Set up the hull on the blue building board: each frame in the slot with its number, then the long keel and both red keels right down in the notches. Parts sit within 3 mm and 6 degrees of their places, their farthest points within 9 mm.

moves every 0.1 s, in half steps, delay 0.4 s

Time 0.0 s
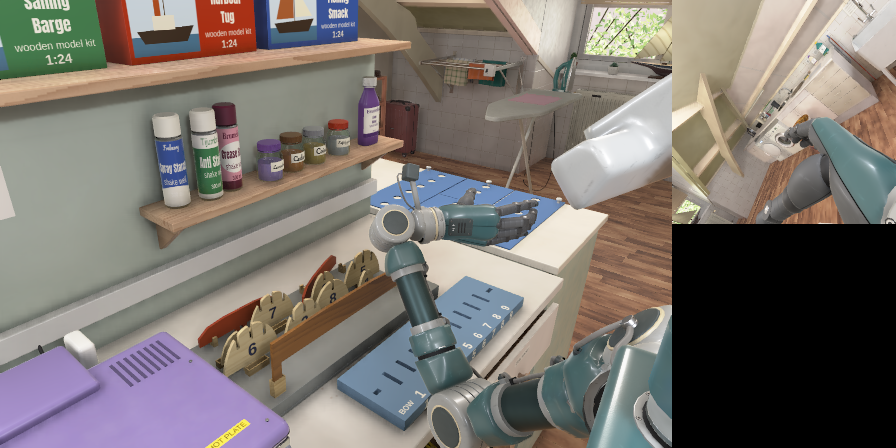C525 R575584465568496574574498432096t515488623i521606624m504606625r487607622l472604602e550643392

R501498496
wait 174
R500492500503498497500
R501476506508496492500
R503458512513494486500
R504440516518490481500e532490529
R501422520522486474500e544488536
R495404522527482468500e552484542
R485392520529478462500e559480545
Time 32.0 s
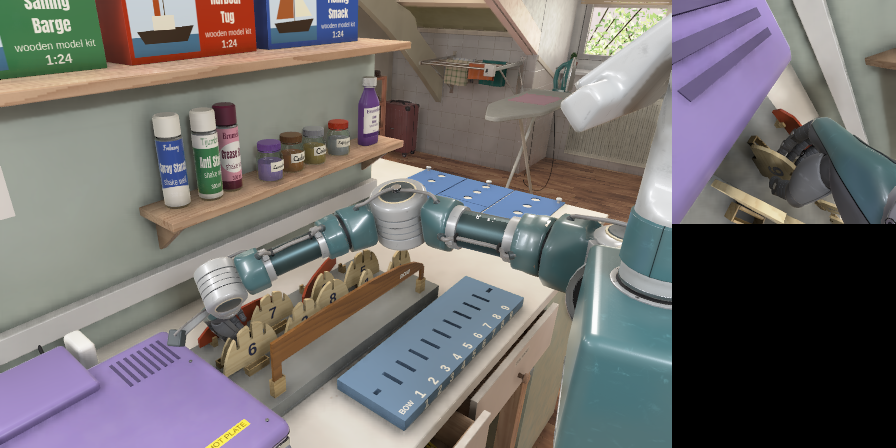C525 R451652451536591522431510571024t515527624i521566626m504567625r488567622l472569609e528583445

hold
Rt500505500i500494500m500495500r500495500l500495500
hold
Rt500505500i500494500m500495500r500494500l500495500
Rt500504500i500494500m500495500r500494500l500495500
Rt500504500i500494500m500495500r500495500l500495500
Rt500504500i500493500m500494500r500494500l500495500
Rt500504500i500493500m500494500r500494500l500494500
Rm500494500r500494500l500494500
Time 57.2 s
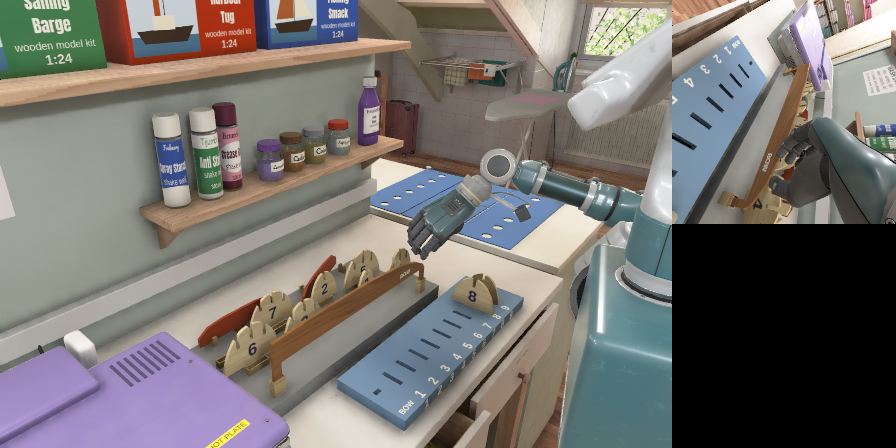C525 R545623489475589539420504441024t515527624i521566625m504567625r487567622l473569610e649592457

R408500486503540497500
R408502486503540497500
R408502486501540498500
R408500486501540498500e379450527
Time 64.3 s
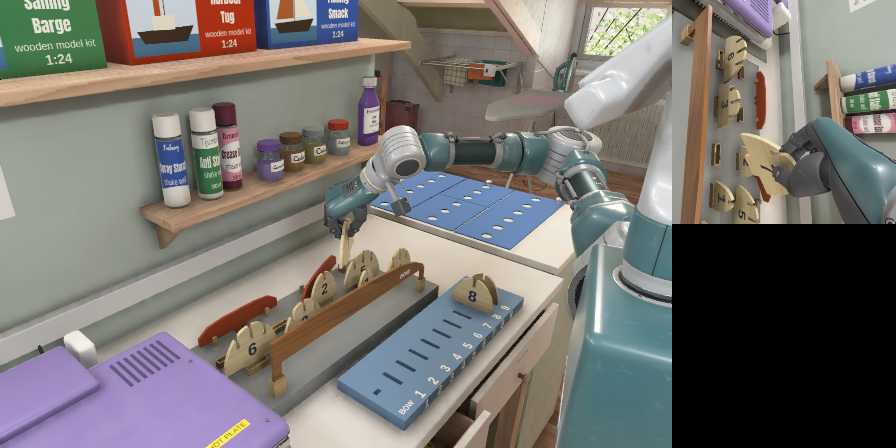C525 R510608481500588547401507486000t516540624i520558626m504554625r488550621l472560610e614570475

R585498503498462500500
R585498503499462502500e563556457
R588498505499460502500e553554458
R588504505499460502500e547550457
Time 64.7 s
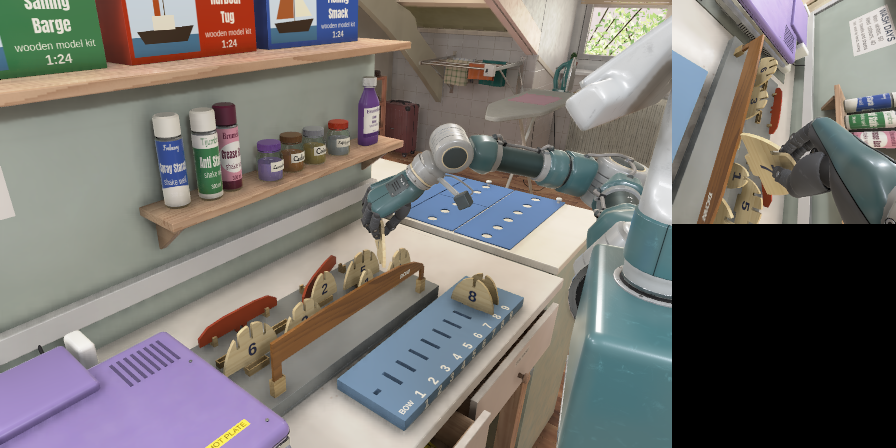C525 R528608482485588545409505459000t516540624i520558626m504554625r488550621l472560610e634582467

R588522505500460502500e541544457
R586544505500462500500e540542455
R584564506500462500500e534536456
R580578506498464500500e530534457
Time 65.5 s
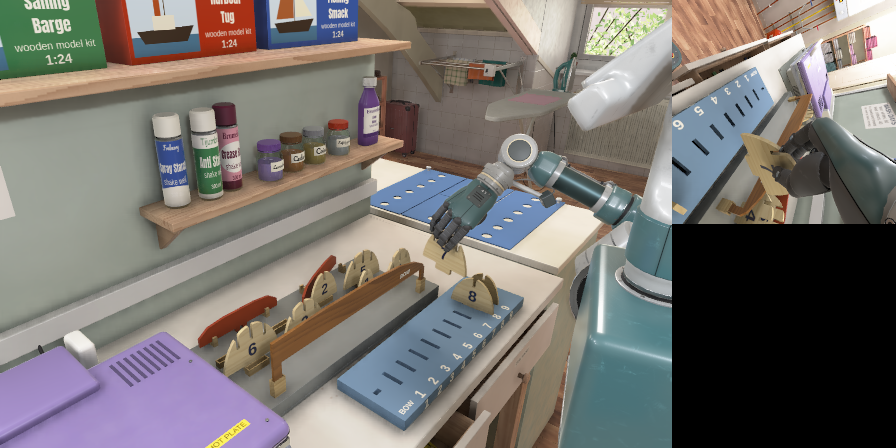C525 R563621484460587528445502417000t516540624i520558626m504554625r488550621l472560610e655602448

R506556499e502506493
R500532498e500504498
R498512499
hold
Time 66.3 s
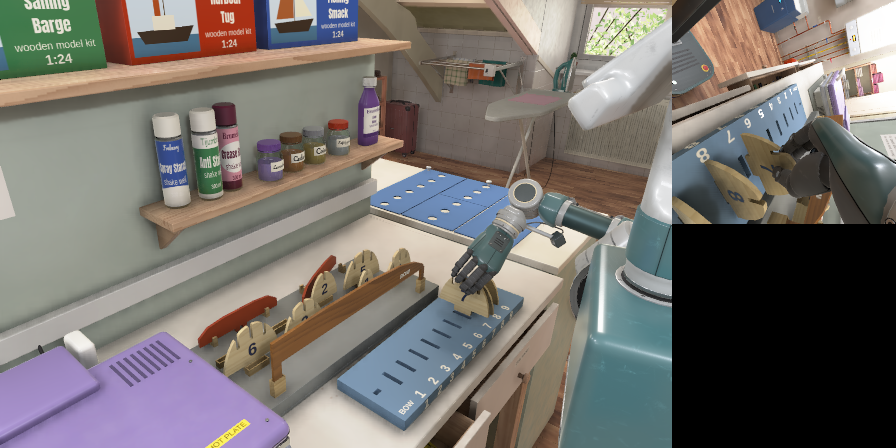C525 R572643485456587522458501409000t516540624i520558626m504554625r488550621l472560610e658606442

R498498499
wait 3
R500502498502498500500
R500504498503498497500
R498506499505498497500
R497508497507498496500
R499508496507498496500
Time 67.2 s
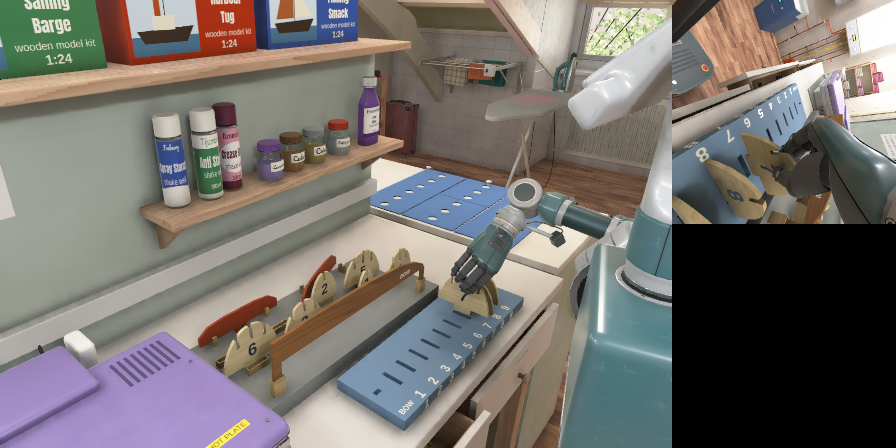C525 R572643485456587522458501409000t516540624i520558626m504554625r488550621l472560610e658606442

R500508498
R500510498
R500510500
R500510498
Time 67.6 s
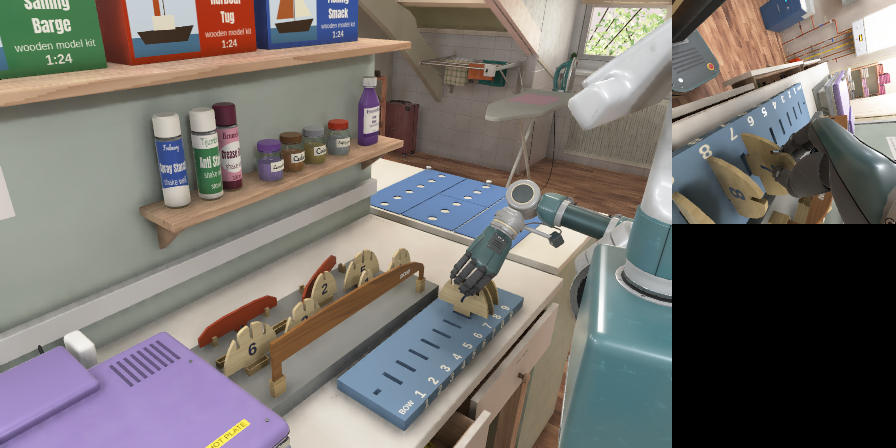C525 R572645485458587525459506409000t516540624i520558626m504554625r488550621l472560610e658606443

R500510498
R500512498
R500512500
R500512500
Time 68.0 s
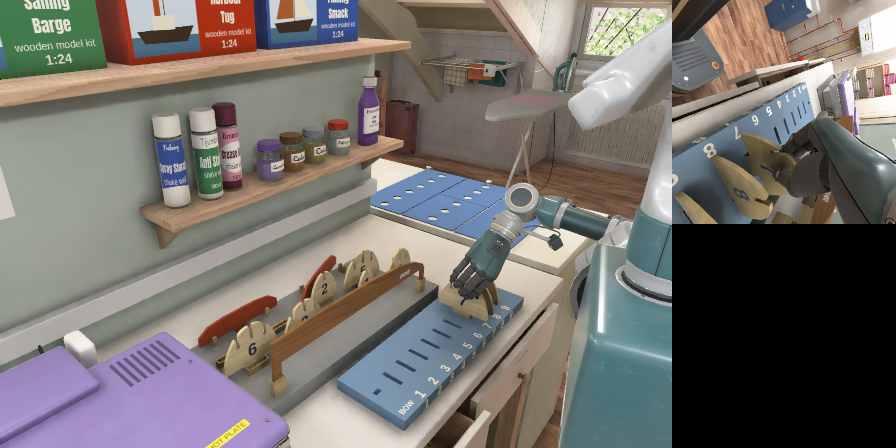C525 R572646485459587525460507409000t516540624i520558626m504553625r488550621l472560610e658606442

R500512498
R500510498
hold
hold
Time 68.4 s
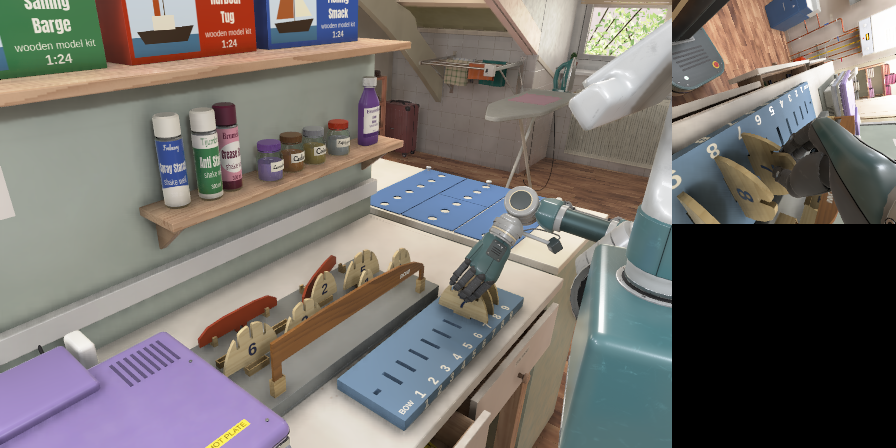C525 R572648485459587525460507409000t516540624i520558626m504553625r488550621l472560610e658606442

R500504500t500511496i500494498m500497499r500499500
R500502498t501500500i500499500m500499500r500499500
R498498499t500499500i500501500m500501500r500501500l500501500
R497494497t500499500i500501500m500502500r500502500l500502500
R499484496t500499500i500502500m500503500r500503500l500503500
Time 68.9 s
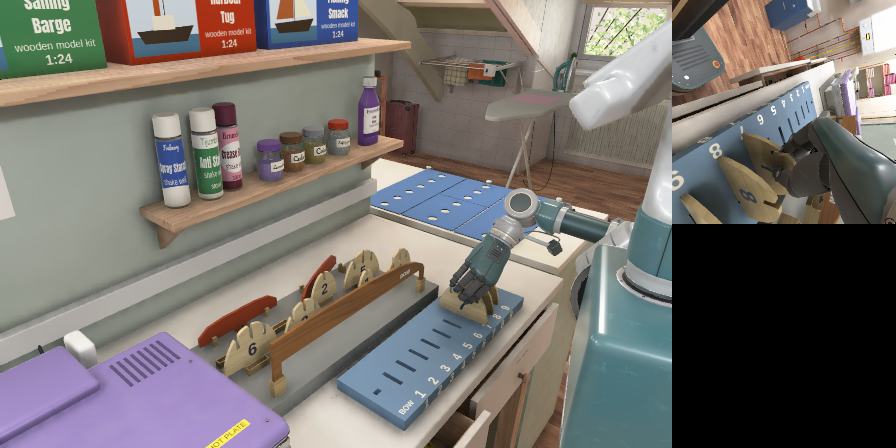C525 R572649485458587525460507409000t516540624i520558626m504553625r488550621l472560610e658606442

R499470496t500498500i500503500m500503500r500503500l500504500
R499444496t499491500i500508500m500509500r500511500l500508500e496498507
R498420499t499491500i500506500m500509500l500506500e493494512
R498408499t499493500m500507500r500509500e490488517
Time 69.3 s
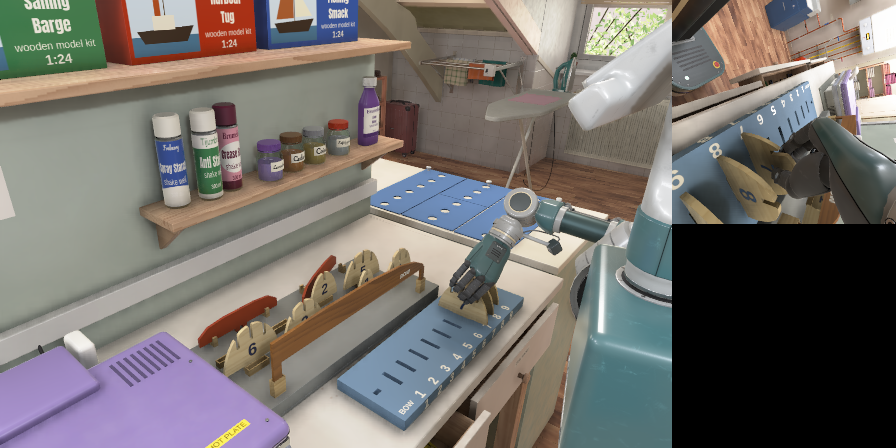C525 R572649485459588525460507409005t517538624i520560626m504555625r488551621l472561610e658605442

R497408497t499496500r500507500e488484519
R492424494500502500500e488486519
R483446492500506498500i501499499e490490517
R460472481500516498500
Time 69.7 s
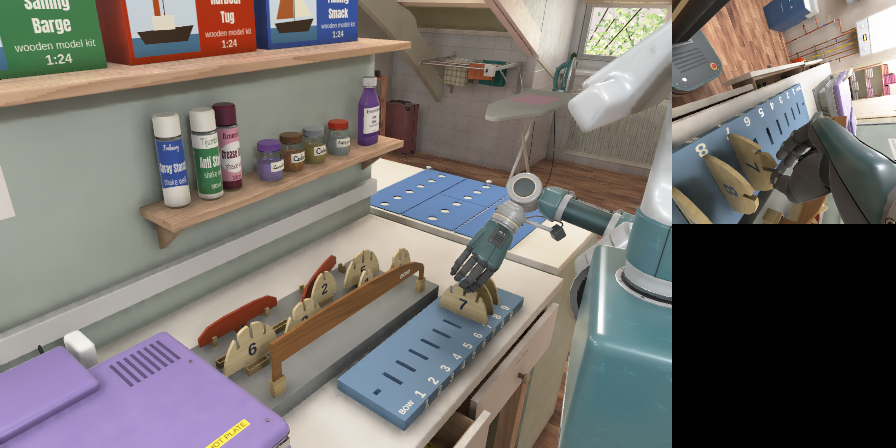C525 R572635485459587525460507409021t516530624i520567626m504565625r488561621l472569610e657604444

R437490471500528500500
R421500464500534500500
R414502462502536500500
R410502461502538500500e477476531
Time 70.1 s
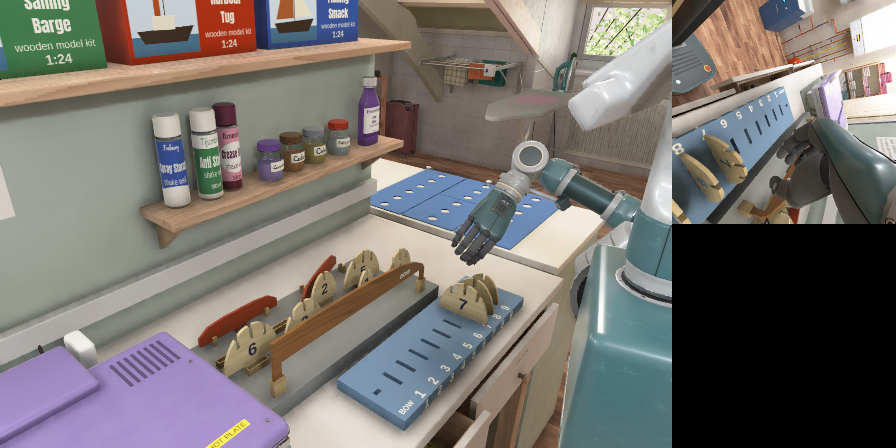C525 R570621484460588527457507410024t515527624i521566625m504566625r488567621l472569610e655602448

R410502461502538500500e465468540
R410500463500538500500e456462546
R410500461500538500500e445456551
R410500461502538500500
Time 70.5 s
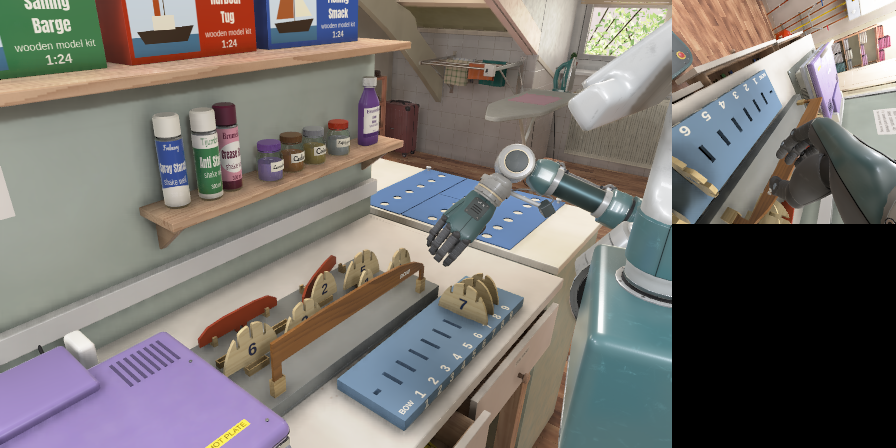C525 R554621477469588536436508424024t515527624i521566625m504566625r488567621l472569610e652597452

R410500461502538500500
R410502461502538500500
R410500463502538500500
R410502463502538500500
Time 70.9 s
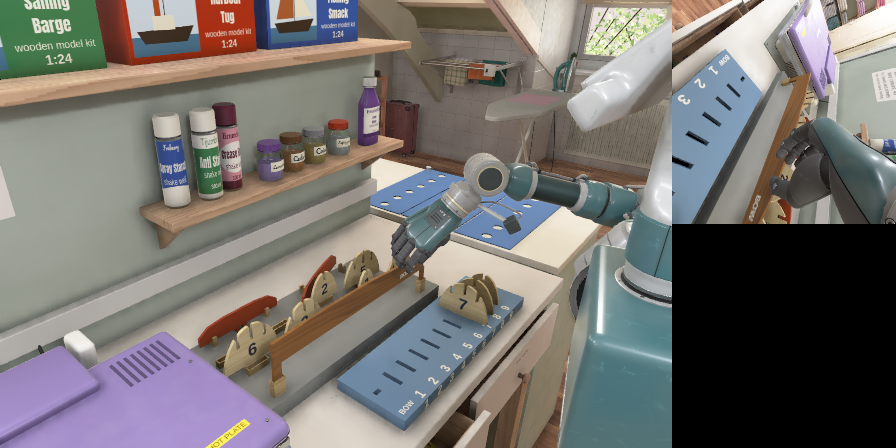C525 R535621470481588543417509444024t515527624i521566625m504566625r488567621l472569610e640587464

R412502462502538500500
R412500462502538500500
R412498462500538500500
R412498462500538500500
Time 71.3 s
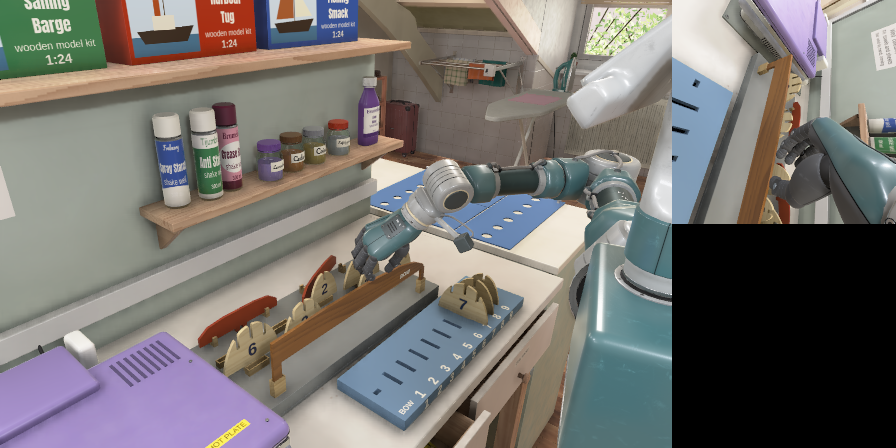C525 R516621463494588548406511469024t515527624i521566625m504566625r488567621l472569610e615572474

R414500462502538500500
R414500462502538500500e366472462
R412498462502538500500
R412498462502536500500
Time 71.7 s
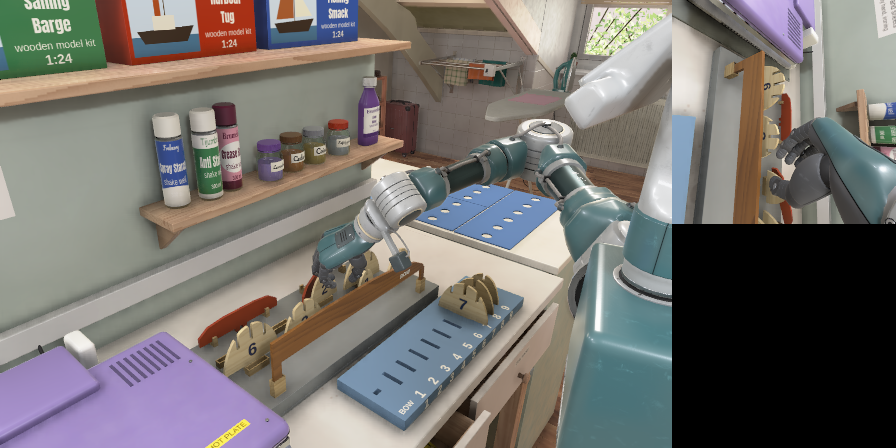C525 R498621456508587548401511496024t515527624i521566625m504566625r488567621l472569610e584562475

R412500462502536500500
R415502466502536500500
R419506467502534500500
R440522474502526500500e428518442
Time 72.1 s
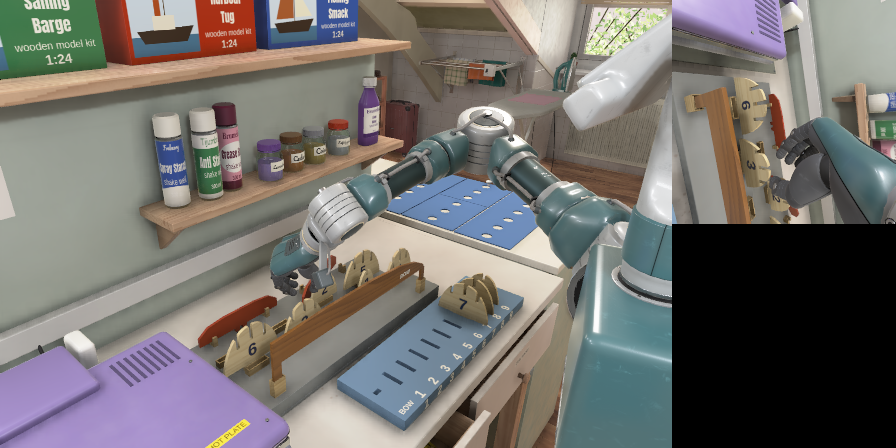C525 R479621448522587544404512524024t515527624i521566625m504566625r488567621l472569610e557557465

R460536481502518501500e450522459
R483532492e474520480
R495522497500502502500
R502510500
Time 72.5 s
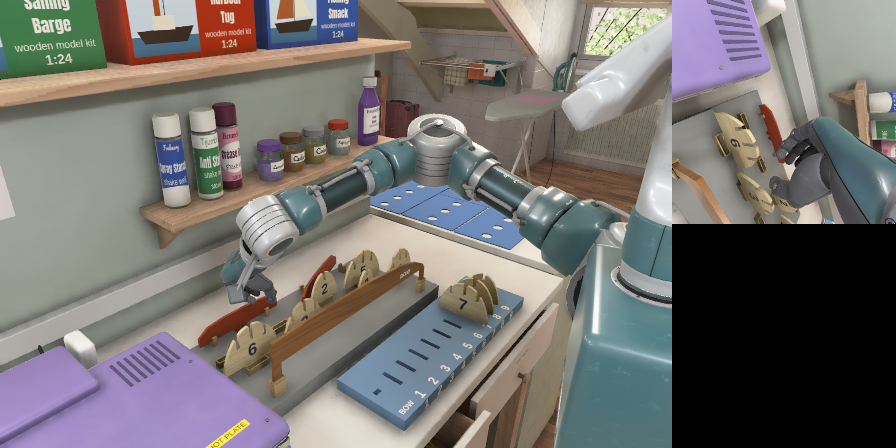C525 R462622441533586538413513548024t515527624i521566625m504566625r488567621l472569610e537560451

hold
R501500496
hold
hold
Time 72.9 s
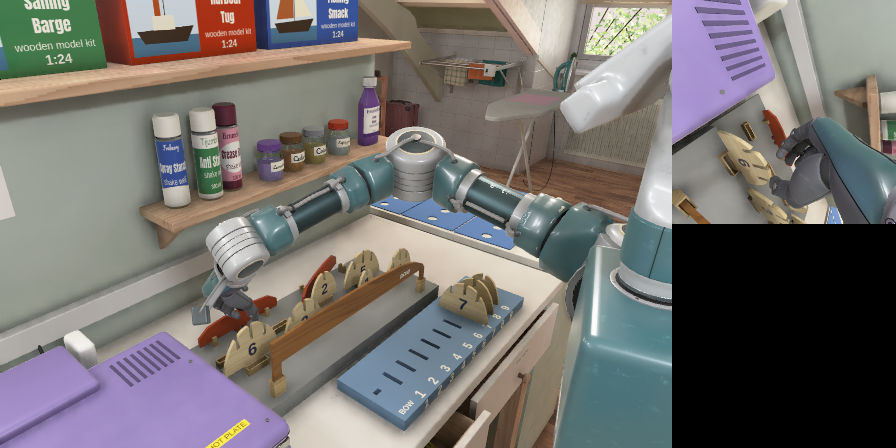C525 R458628440535586536416512553024t515527624i521566625m504566625r488567621l472569610e533563449

hold
hold
R503498497
hold
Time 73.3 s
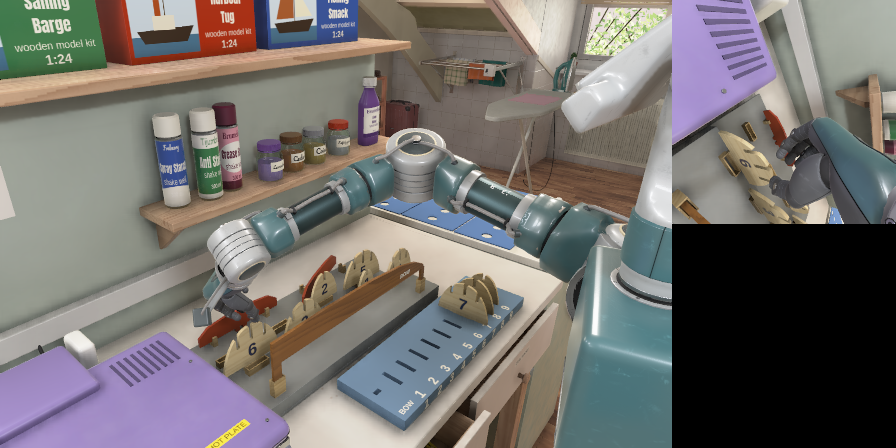C525 R458629440535586536416512552024t515527624i521566625m504566625r488567621l472569610e533563449

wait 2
R501518496t500504500i500497500m500495500r500495500l500494500
R500538494
R501550496t500504500i500497500m500495500r500495500l500494499
R501548498t500503500i500496500m500495500r500495500l500494499
R501538498t500503500m500495500r500495500l500494500
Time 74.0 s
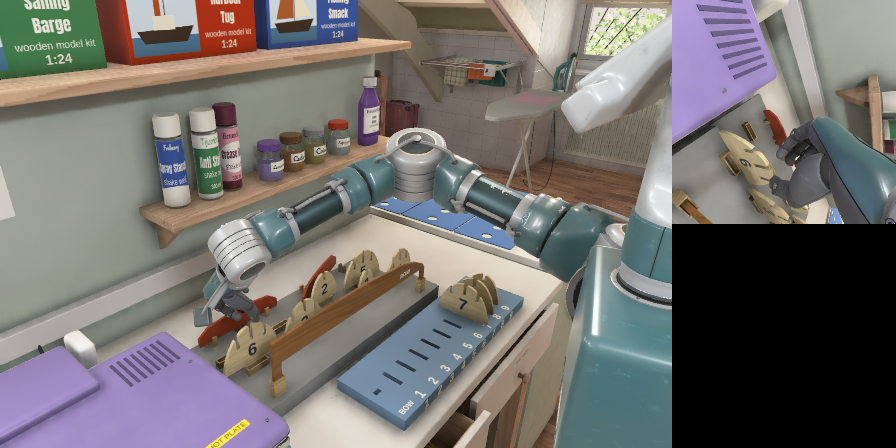C525 R459629440535587536416512552024t515527624i521566625m504566625r488567621l472569610e533563449

R501520496t500503500i500496500m500495499r500495500
R501508496t500504500i500496500m500495499r500495500l500495500
Rt500504500i500496500m500495500r500495500l500495500
R501498498t500504500i500496500r500495500
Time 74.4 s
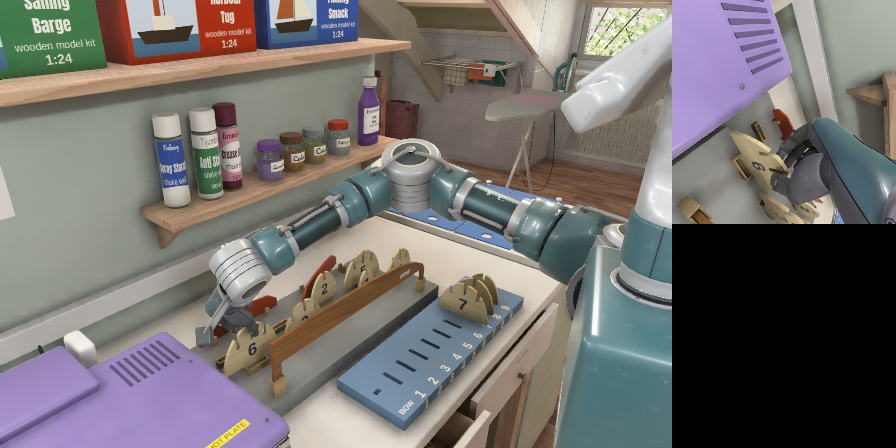C525 R459639440535586536416512552013t515532624i521561625m504559626r488560622l472560609e532569449

Rt500499500i500499500m500499500
Rt501509497i499497499m500499499
Rt502518493i499492496m500497497
Rt502524490i499489495m501495497
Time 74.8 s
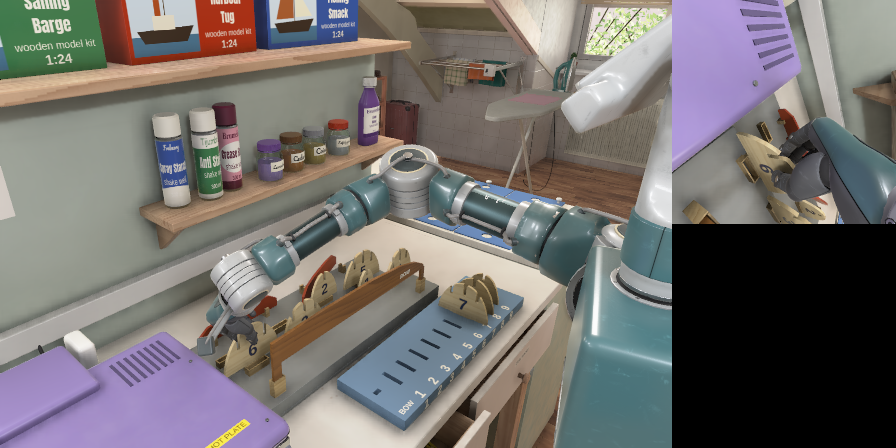C525 R458641439535586536416512552004t515536624i521557625m504553625r488553622l472554609e532570448

Rt502521491i499488495m501494497
Rm501493497r500499500
hold
Rt501519492
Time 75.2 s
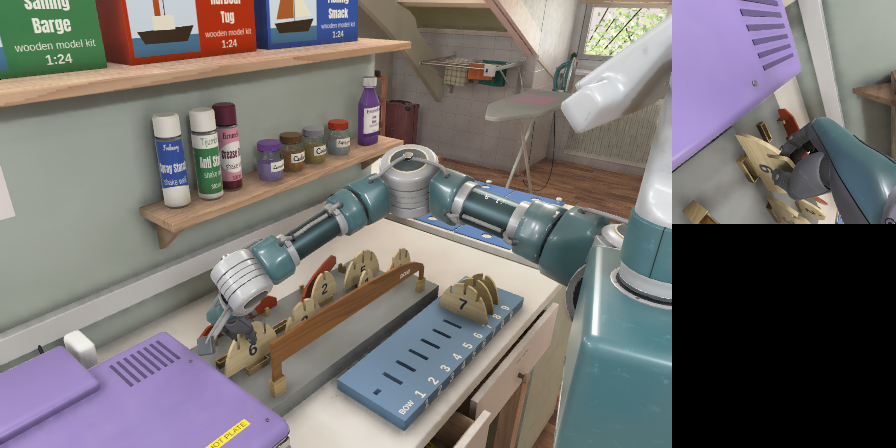C525 R458641440535586536416512552001t516539623i521556625m504553625r488551622l472553609e532570448

Ri500487495
hold
hold
Ri499490496l500504500
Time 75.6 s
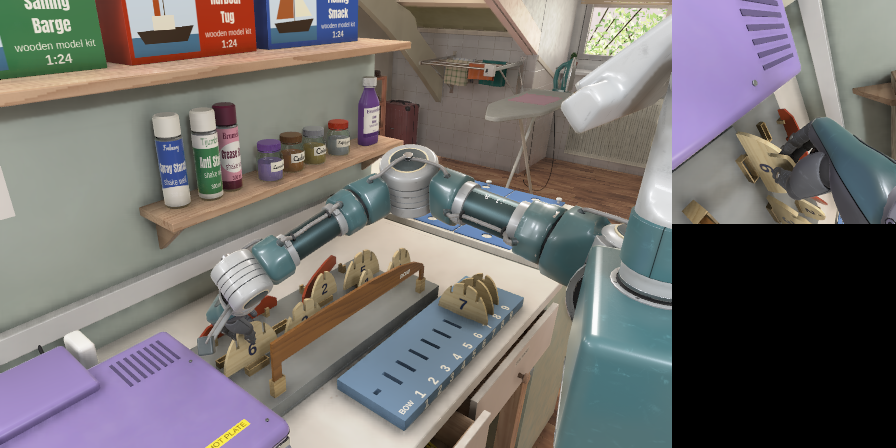C525 R458641440535586536416512552001t516539623i520557625m505553625r488551622l472553609e532570448

hold
Rl500504500
Rl500504500
hold
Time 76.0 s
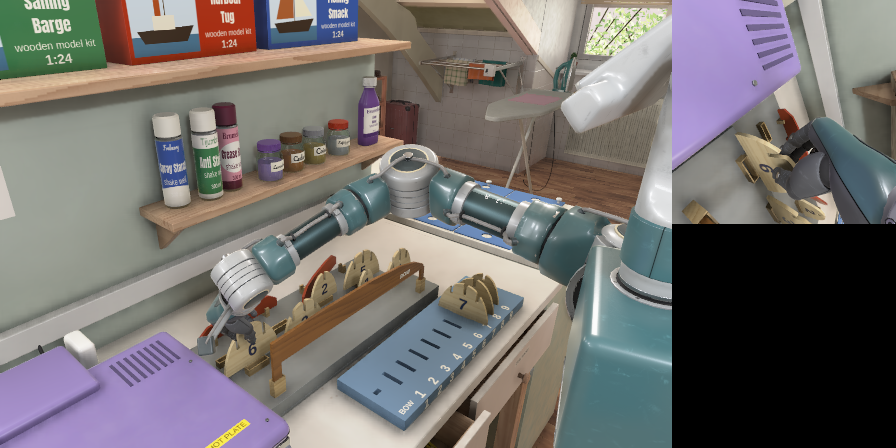C525 R458641440535586536416512552001t516539623i521556625m505553625r488551622l472553609e532569448

hold
hold
hold
hold
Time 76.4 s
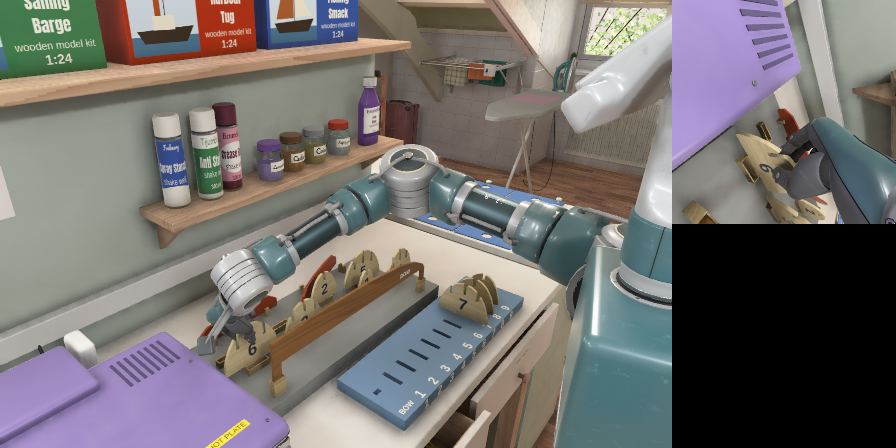C525 R458641440535586536416512552001t516539623i520557625m505553625r488551622l472558609e532569448

R501486498e500490498
R501470498e501478498
R503440497500498500500
R510416499500496500500
R529400507500488500500
R551400514500478500500
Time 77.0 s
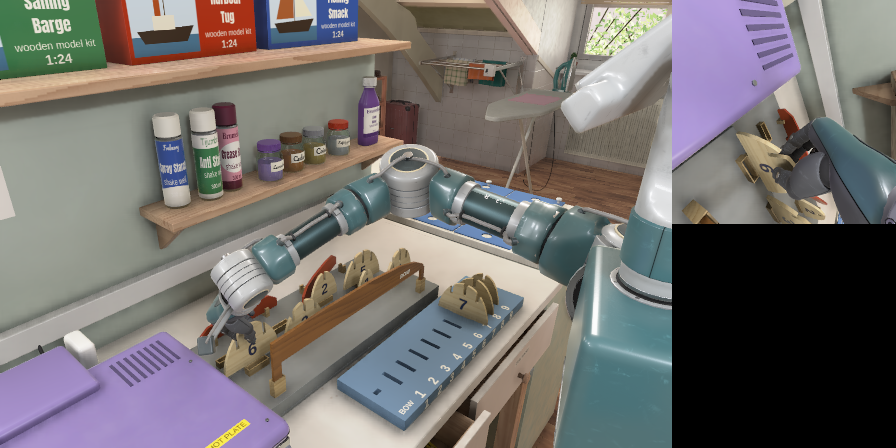C525 R458639440535586536416512552001t516539623i520557625m505553625r488551622l472560609e532567448

R569406520499470502500e588452556
R578418522499466502500e603456556
R583446524498462500500
R586472523498462500500
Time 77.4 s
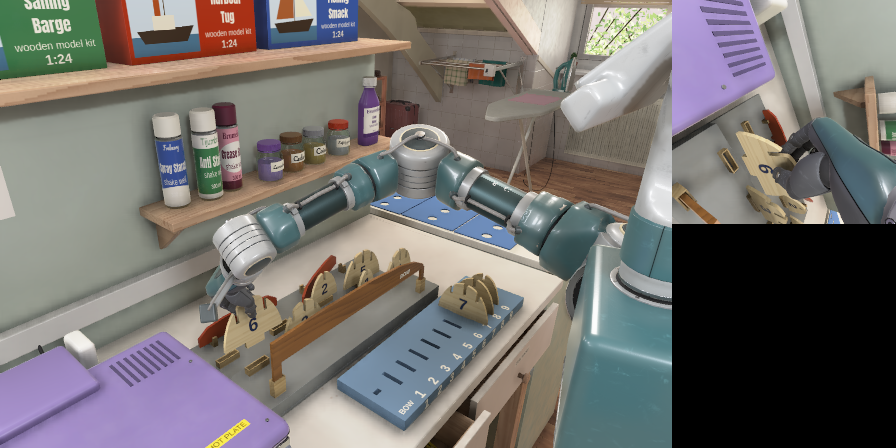C525 R462622441532586539412512547000t516540623i520557625m505553625r488551622l472560609e541557454

R587490525498462500500
R589496527500462502500
R589498527500460502500
R589498525499460502500
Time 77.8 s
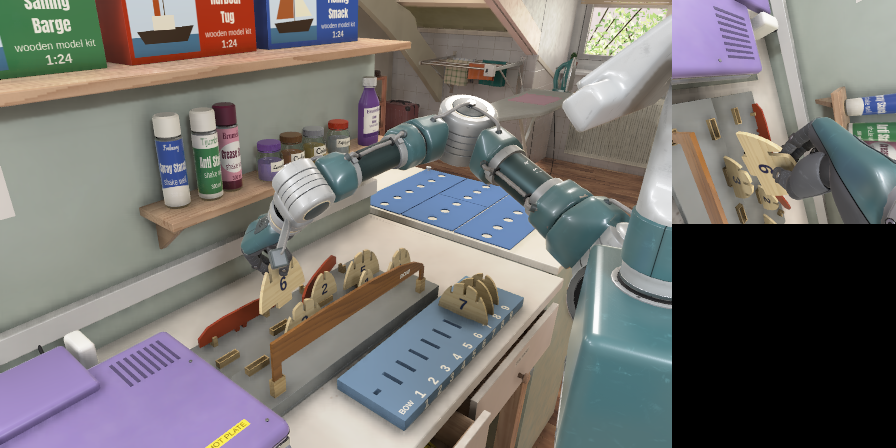C525 R479607446520587544403511522000t516540623i520557625m505553625r488551622l472560609e564552467

R589498525498462500500
R589498527498462500500
R587498527498460500500
R587498527499460502500
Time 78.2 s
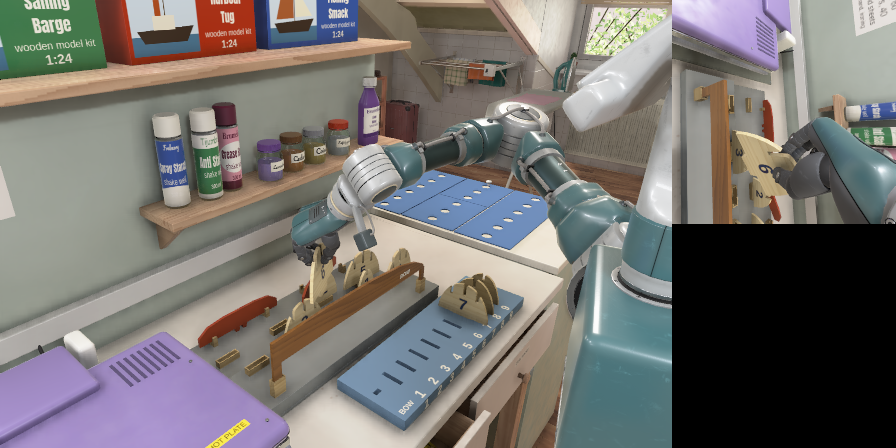C525 R497607453505587548401509494000t516540623i520557625m505553625r488551622l472560609e592560475

R587498527499460502500
R587498527500460502500
R587500527500460502500
R588504529500460500500e580568449
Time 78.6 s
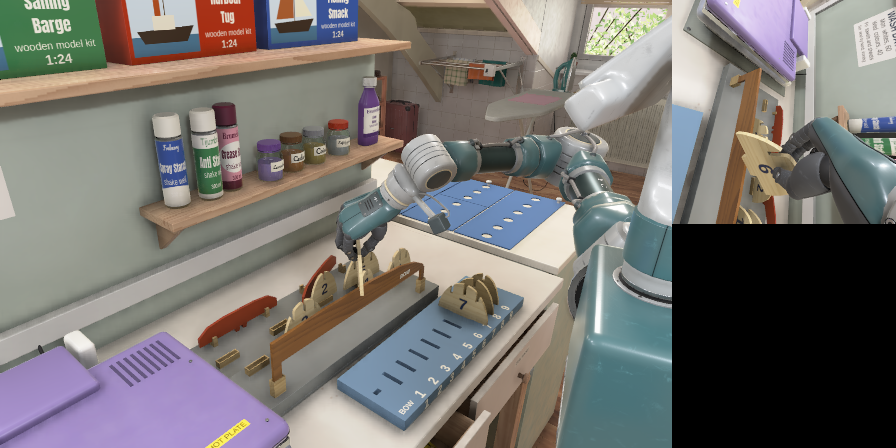C525 R515607459490588546406508466000t516540623i520557625m505553625r488551622l472560609e621574473

R588524529498460500500e569570445
R586546530498460500500
R584566528500462500500
R579578527500464502500
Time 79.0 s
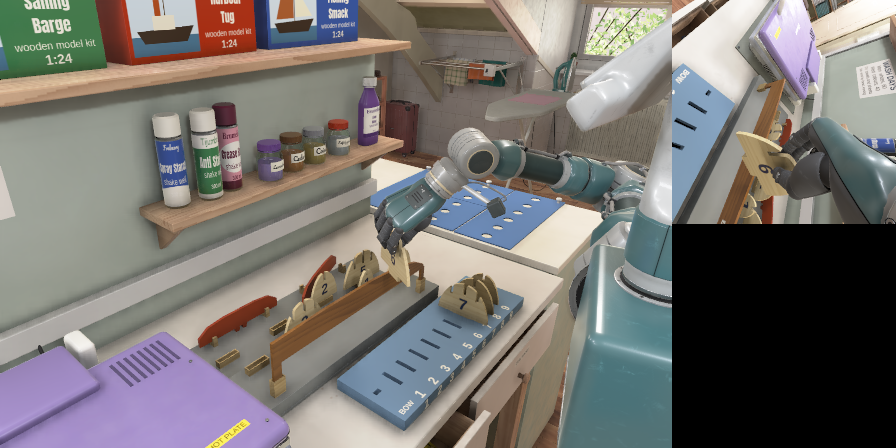C525 R533607465476588541420506440000t516540623i520557625m505553625r488551622l472560609e641587463

R577584526500466502500e538540447
R572584525500468500500e525534459
R552582518500474500500e517522471
R532580512500484500500e508514483
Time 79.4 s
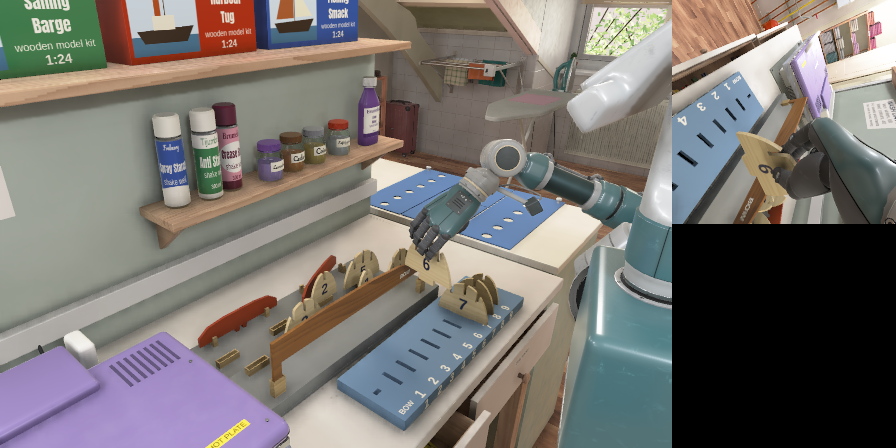C525 R551618471464588532440505420000t516540623i520557625m505553625r488551622l472560609e653599451

R514558505
R504532499
R500512498
R500502498
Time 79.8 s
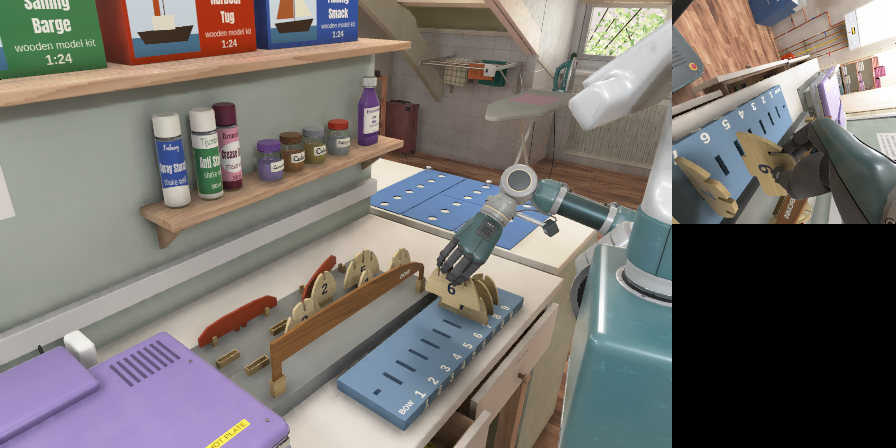C525 R564636476457587523457503410000t516540623i520557625m505553625r488551622l472560609e658604444

hold
hold
hold
hold
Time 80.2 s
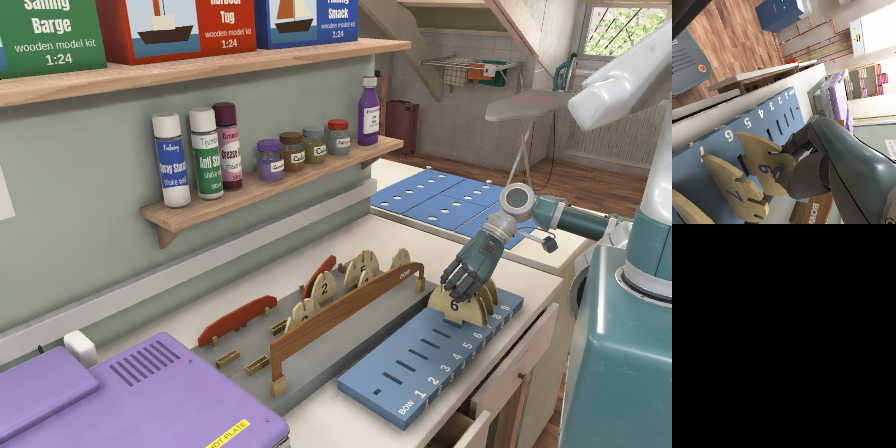C525 R565642476457587523459504409000t516540623i520557625m505553625r488551622l472560609e658605443

R498498499
R496498499
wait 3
R501502498
R501506496503502503500
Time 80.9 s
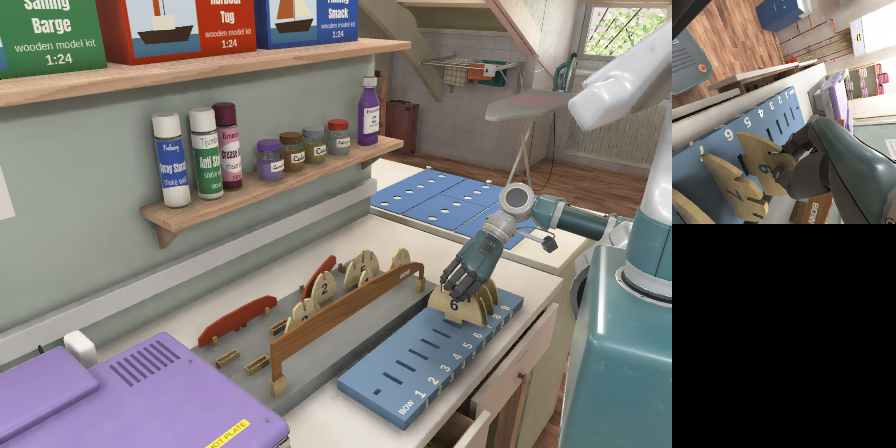C525 R565642476457587523459504409000t516540623i520557625m505553625r488551622l472560609e658605443

R501510496503506503500
R501512496503504503500
R500510498502502501500
R500510498
R500510498
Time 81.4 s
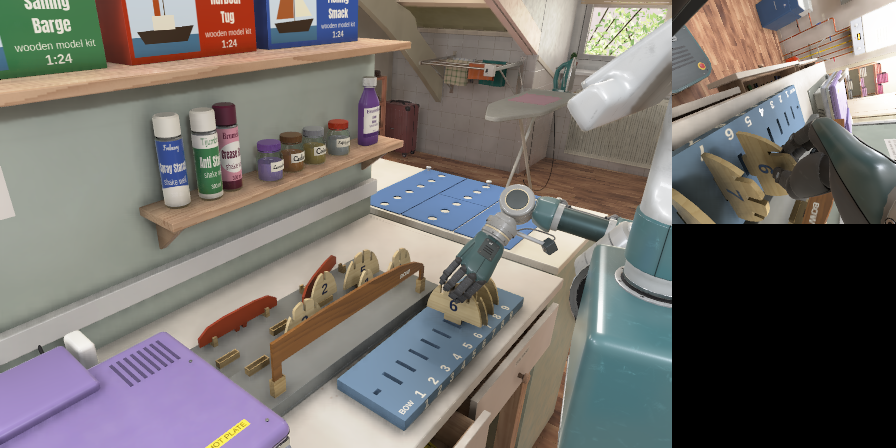C525 R565643476456587525457504410000t516540623i520557625m505553625r488551622l472560609e659606442

R500510500
R500512500
R500514500
R500518500
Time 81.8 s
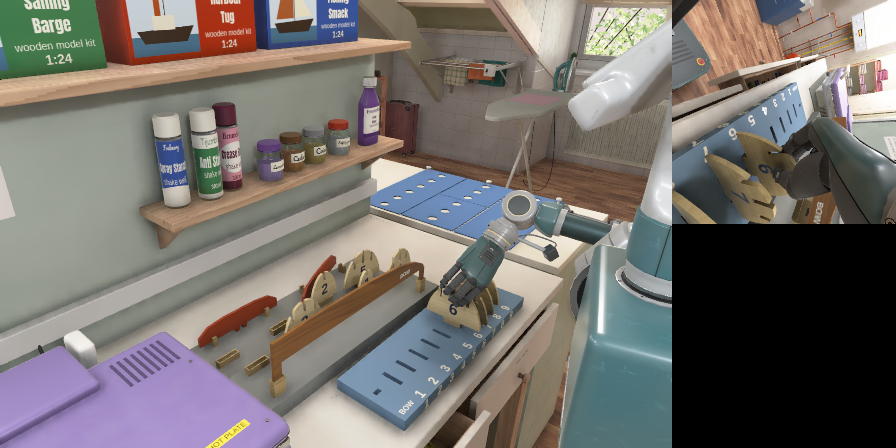C525 R565646476456586526456505410000t516540623i520557625m505553625r488551622l472560609e659606441

R498518500
R498518500
hold
hold
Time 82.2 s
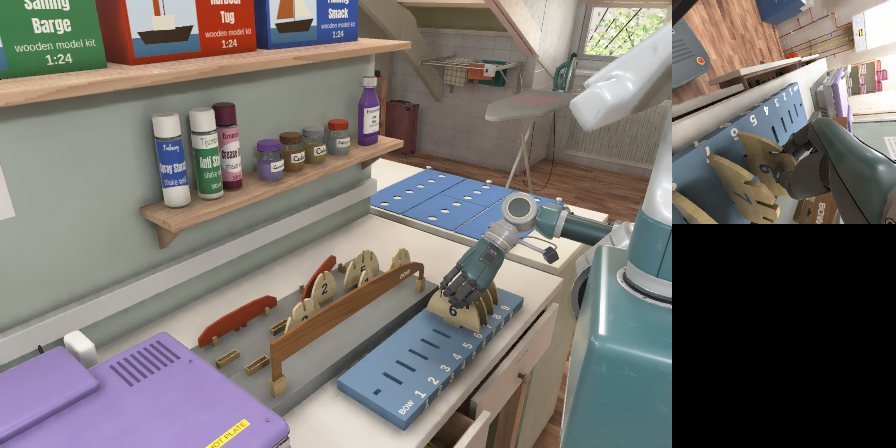C525 R565647476456586526456505410000t515540623i520557625m505553625r488551622l472560609e659606441

hold
R500510498
hold
hold
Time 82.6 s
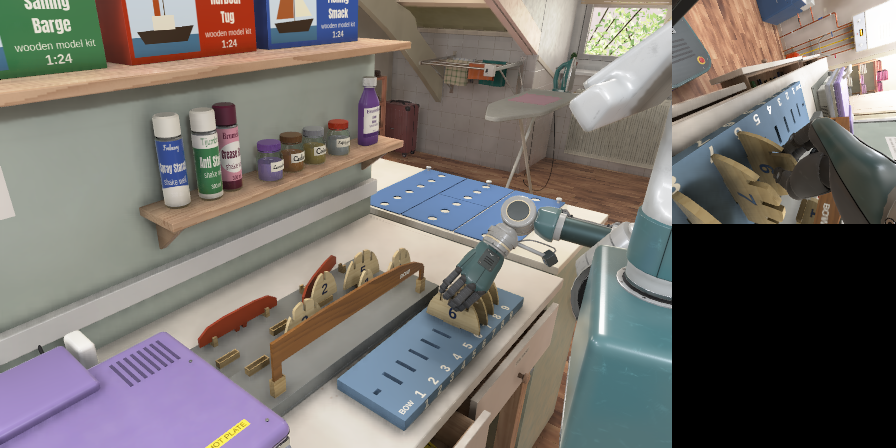C525 R565648476456586526456505410000t515540623i520557625m505553625r488551622l472560609e659606441

hold
R498506500t501510496i500495498m500496498
R498502500t500499500i500499500m500499500
R498498499i500501500m500501500r500501500l500501500
R497494497t500499500i500501500m500502500r500502500l500502500
R499484496t500499500i500502500m500503500r500503500l500503500e498502500
R499472496t500498500i500503500m500503500r500504500l500504500e498504500
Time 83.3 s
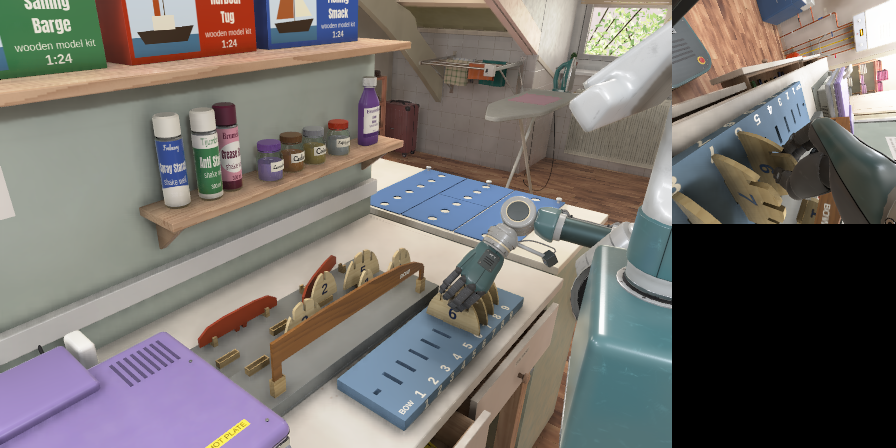C525 R565648476456586526456505410002t515539623i520558625m505554625r488551622l472560609e659606441

R499446496t500491500i500508500m500510500r500508499l500508500e497498505
R497422497t500491501i500506500r500513500e495490512
R498412499500502500500r500510500e492486517
R495420503500504500500m499503500r500506500e488488519
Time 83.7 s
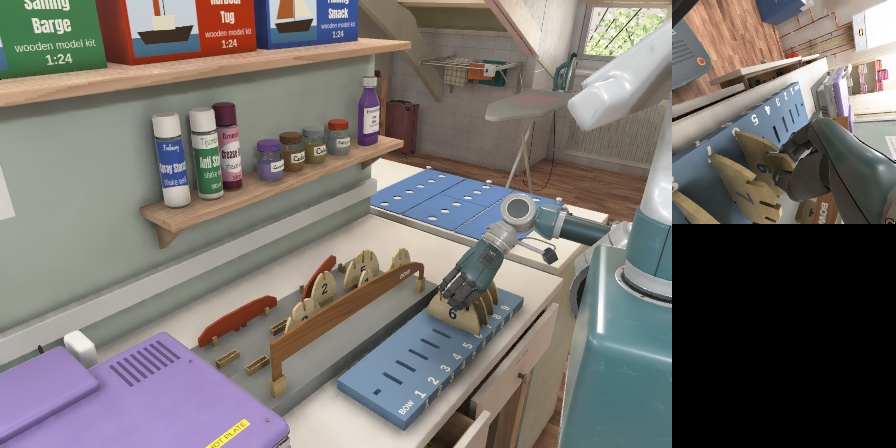C525 R565645476456586526456505410007t515536623i520560625m505557625r488554622l472563609e659606441

R484446510500514498500l501500500
R472472520500524498500r500501500
R465490525500530498500
R460498531501534498500
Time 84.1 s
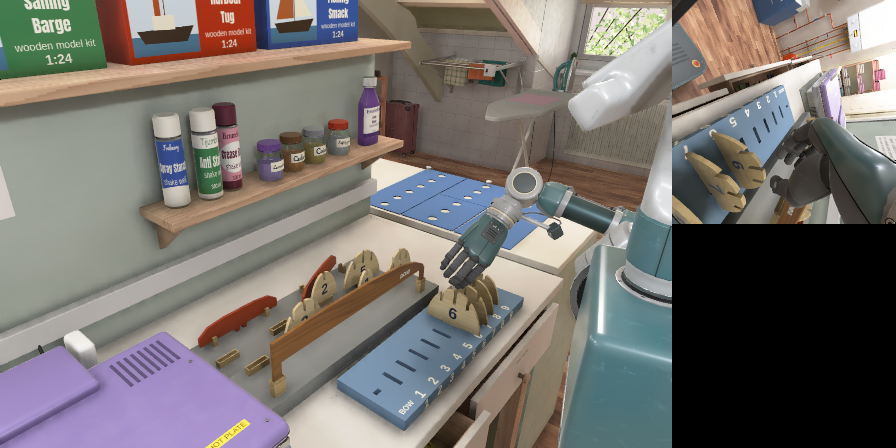C525 R564629477456586527455505411023t515528624i520566625m505566625r488566621l472569609e658604444

R458500531501538498500
R458500531502538500500e485486520
R460500531500538500500e485486520
R461500533500538498500e480482526
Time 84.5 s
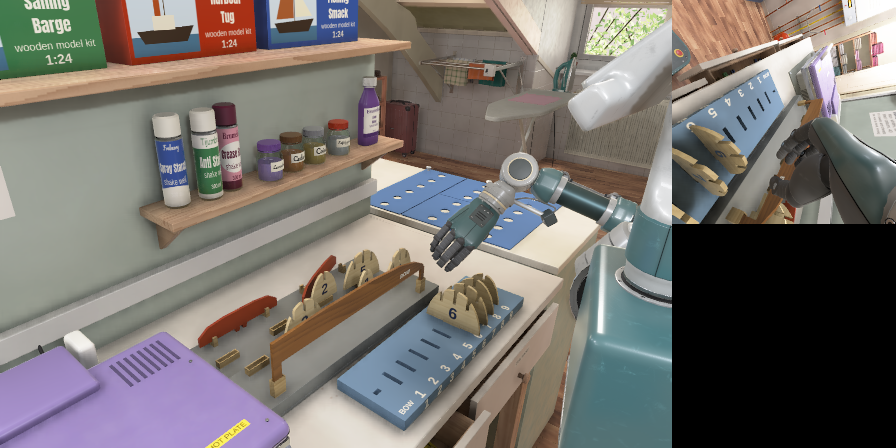C525 R558625482464587534438505422024t515527624i520566625m504567625r488567621l473569609e655600448

R461500533501538498500
R459500533501538498500
R459500533501538498500
R459500533501538498500
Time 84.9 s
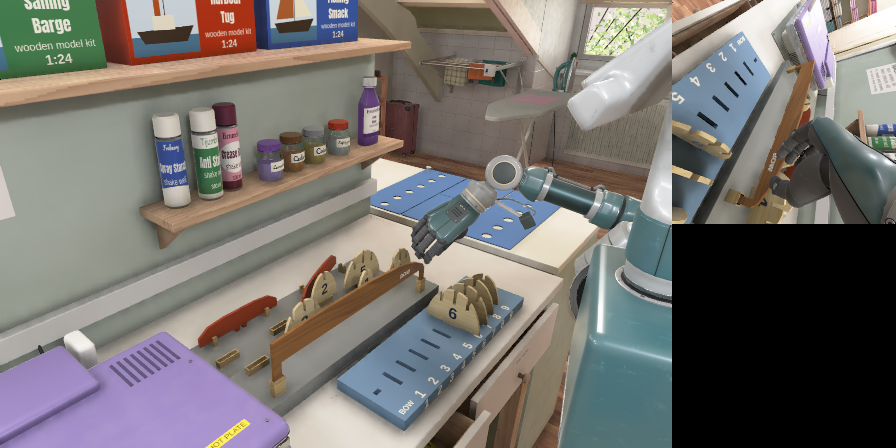C525 R550625490476587543418506443024t515527624i520566625m504567625r488567621l473569609e651596453

R459498533502536500500
R460500531500536498500
R460498531500538498500
R459498533501538498500
